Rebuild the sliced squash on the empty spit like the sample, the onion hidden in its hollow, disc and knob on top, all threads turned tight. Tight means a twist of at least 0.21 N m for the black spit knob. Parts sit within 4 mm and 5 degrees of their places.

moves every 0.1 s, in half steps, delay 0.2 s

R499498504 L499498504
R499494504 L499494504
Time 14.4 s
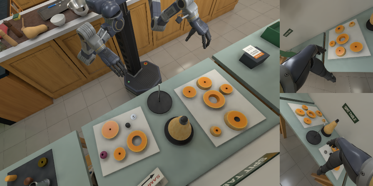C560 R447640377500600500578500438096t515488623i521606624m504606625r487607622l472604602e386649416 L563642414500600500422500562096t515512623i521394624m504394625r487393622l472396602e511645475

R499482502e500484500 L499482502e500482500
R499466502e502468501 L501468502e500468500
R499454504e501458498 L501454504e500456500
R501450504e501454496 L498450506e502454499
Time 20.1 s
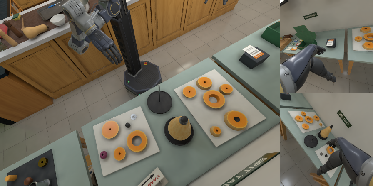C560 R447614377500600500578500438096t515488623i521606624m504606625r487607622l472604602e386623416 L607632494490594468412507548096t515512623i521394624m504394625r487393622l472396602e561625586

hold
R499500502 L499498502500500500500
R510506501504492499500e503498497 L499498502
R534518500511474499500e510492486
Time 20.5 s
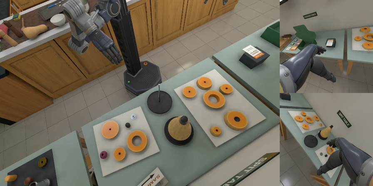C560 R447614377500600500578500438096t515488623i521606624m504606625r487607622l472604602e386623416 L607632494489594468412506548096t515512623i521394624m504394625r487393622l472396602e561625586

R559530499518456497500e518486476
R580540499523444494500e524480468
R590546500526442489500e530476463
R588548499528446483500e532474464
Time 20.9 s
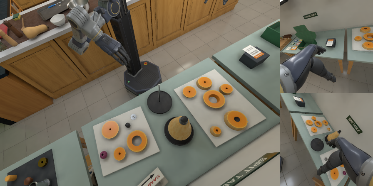C560 R456619377500599511591504459096t515488623i521606624m504606625r487607622l472604602e388621413 L607632494489594468412506548096t515512623i521394624m504394625r487393622l472396602e561625586

R578546498526456483500e533476466
R563540498519470485500e531482472
R543528496512482487500e525490480
R521514498507490492500e514494489
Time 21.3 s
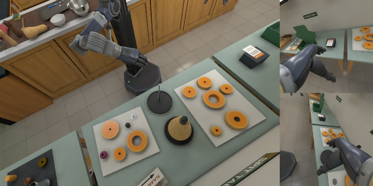C560 R475629377502595531600499496096t515488623i521606624m504606625r487607622l472604602e395616405 L607632494489594468412506548096t515512623i521394624m504394625r487393622l472396602e561625586

R506504502
hold
hold
hold
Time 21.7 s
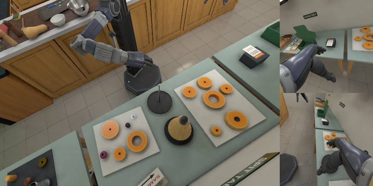C560 R480632376505593536600494503096t515488623i521606624m504606625r487607622l472604602e398614402 L607632494489594468412506548096t515512623i521394624m504394625r487393622l472396602e561625586

hold
hold
hold
R499498504
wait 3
B503498497
B510492489
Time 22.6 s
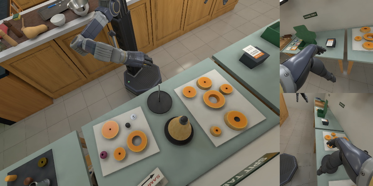C560 R480632377505593535600494502096t515488623i521606624m504606625r487607622l472604602e398614403 L607632494489594468412506548096t515512623i521394624m504394625r487393622l472396602e561625586

B519484480
R498504491 B528476471
B536470463
B541465457
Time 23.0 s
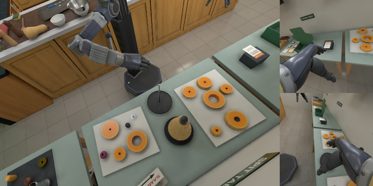C560 R475631370506594535600494498096t515488623i521606624m504606625r487607622l472604602e396614399 L607632482488594468415507552096t515512623i521394624m504394625r487393622l472396602e565625577

B545461452
B547459449
B548458448
B547459449
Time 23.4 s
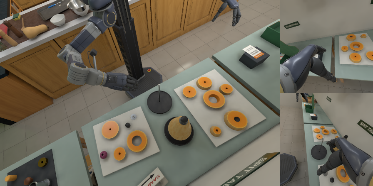C560 R459632342511593534599494484096t515488623i521606624m504606625r487607622l472604602e385614385 L605632435483594470423506563096t515512623i521394624m504394625r487393622l472396602e575625539

B545461452
B540465457
B535470463
B528476470
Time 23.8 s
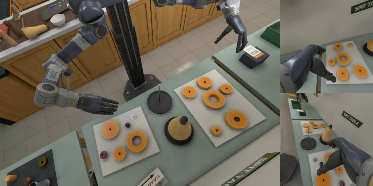C560 R436632317516593532595494469096t515488623i521606624m504606625r487607622l472604602e369614370 L594632386479594473433506574096t515512623i521394624m504394625r487393622l472396602e581625493

B520483478
B511491488
hold
hold
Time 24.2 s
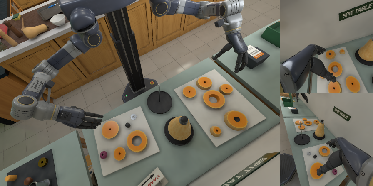C560 R421632305519593531592494462096t515488623i521606624m504606625r487607622l472604602e358614363 L585632360477594475440506579096t515512623i521394624m504394625r487393622l472396602e581625465

hold
hold
hold
hold
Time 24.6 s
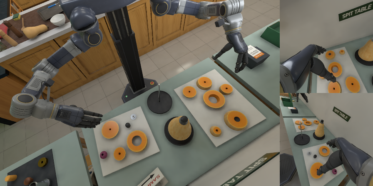C560 R422631306519593530592494461096t515488623i521606624m504606625r487607622l472604602e357614362 L586632362477594475439507579096t515512623i521394624m504394625r487393622l472396602e581625463

hold
hold
hold
hold
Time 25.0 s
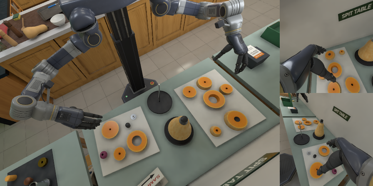C560 R421632305519593531592494461096t515488623i521606624m504606625r487607622l472604602e357614362 L585632360477594475440506579096t515512623i521394624m504394625r487393622l472396602e581625463

R499522502 L501522496
R499548502 L505548491
R497570503 L505570489
R496584505e503542520 L508584488e478544504
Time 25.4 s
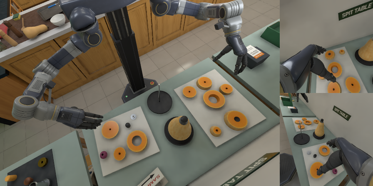C560 R422635305519593531592494461096t515488623i521606624m504606625r487607622l472604602e358615363 L586636360477594475440506579096t515512623i521394624m504394625r487393622l472396602e581626463

R496592507e504542522 L508592486e477542501
R498592508e509544519 L508592486e473544498
R498592506e511544518 L508592486e472542496
R497592503e514542517 L508594486e475538495
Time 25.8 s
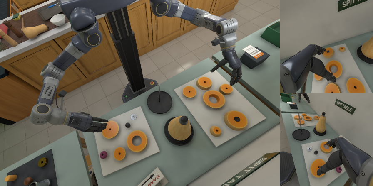C560 R421654306519593531592494461096t515488623i521606624m504606625r487607622l472604602e358625367 L588654356477594475440506580096t515512623i521394624m504394625r487393622l472396602e576636463

R496594505e514540515 L508594486e475536493
R498592506e516538515 L508590486e476532489
R498582506e517534511 L508582488e479526487
R498572506e516528509 L505572489e483522487
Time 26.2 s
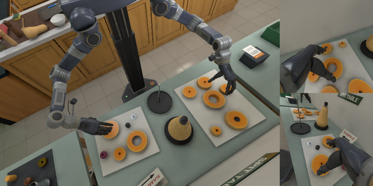C560 R421676307519593531592494461096t515488623i521606624m504606625r487607622l472604602e361634370 L590675353477594475440506580096t515512623i521394624m504394625r487393622l472396602e570644462

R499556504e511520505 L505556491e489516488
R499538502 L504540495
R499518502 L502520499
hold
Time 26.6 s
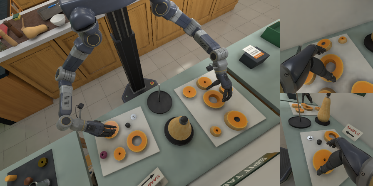C560 R420690307519593531592494461096t515488623i521606624m504606625r487607622l472604602e365641372 L591690350477594475440506580096t515512623i521394624m504394625r487393622l472396602e566649460

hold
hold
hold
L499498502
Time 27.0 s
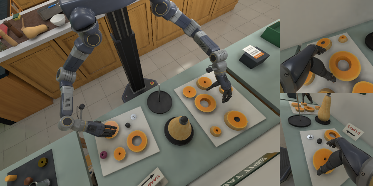C560 R420692307519593530592494461096t515488623i521606624m504606625r487607622l472604602e365642373 L591692350477594475440506579096t515512623i521394624m504394625r487393622l472396602e566650459

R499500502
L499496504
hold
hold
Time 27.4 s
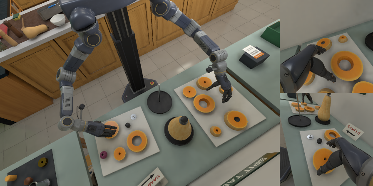C560 R420692307519593530592494461096t515488623i521606624m504606625r487607622l472604602e365642373 L591692350477594475440506579096t515512623i521394624m504394625r487393622l472396602e566650459

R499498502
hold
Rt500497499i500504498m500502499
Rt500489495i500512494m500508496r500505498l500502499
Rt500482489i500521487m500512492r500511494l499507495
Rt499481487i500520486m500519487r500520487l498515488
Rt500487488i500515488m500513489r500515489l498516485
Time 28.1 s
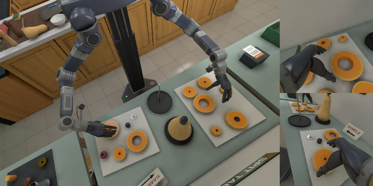C560 R420692307519593530592494461096t515481620i521611622m504611623r487610620l472605602e365642373 L591691350477594475440506579096t515512623i521394624m504394625r487393622l472396602e566650459

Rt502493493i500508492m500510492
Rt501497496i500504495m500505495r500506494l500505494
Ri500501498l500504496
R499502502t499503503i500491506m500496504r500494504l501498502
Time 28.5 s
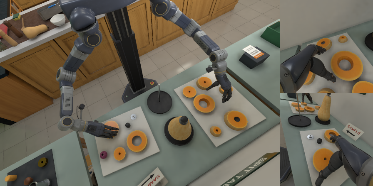C560 R420692307519593530592494461096t516464607i521630608m504628610r487627608l470620589e365642373 L591691350477594475440506579096t515512623i521394624m504394625r487393622l472396602e566650459

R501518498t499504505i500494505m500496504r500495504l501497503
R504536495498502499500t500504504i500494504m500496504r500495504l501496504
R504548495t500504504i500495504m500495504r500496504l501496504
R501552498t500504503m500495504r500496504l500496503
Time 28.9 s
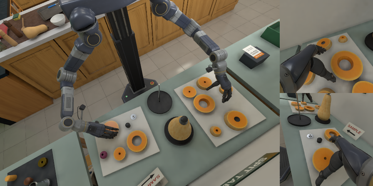C560 R420695307519593530592494461096t515467610i521624612m504626612r487624610l471618591e366642372 L591691350477594475440506579096t515512623i521394624m504394625r487393622l472396602e566650459

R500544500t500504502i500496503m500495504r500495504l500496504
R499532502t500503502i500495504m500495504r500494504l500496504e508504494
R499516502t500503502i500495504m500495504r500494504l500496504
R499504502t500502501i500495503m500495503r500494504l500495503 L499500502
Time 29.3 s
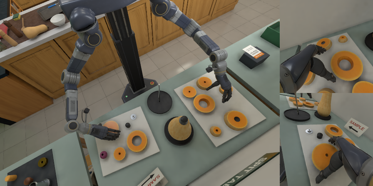C560 R421705306520593530592493461096t515472613i521619616m504620617r487619614l472614595e370646372 L591691350477594475440506579096t515512623i521394624m504394625r487393622l472396602e566650459

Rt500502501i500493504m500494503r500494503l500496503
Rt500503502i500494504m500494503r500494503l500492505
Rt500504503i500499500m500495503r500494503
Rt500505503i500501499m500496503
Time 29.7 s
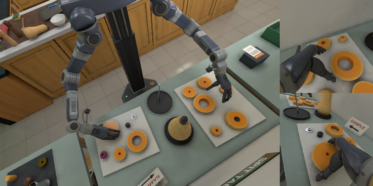C560 R421707306519594530592493461096t515475616i521613621m504613621r488611619l472607601e370646371 L591692350477594475440506579096t515512623i521394624m504394625r487393622l472396602e566650459

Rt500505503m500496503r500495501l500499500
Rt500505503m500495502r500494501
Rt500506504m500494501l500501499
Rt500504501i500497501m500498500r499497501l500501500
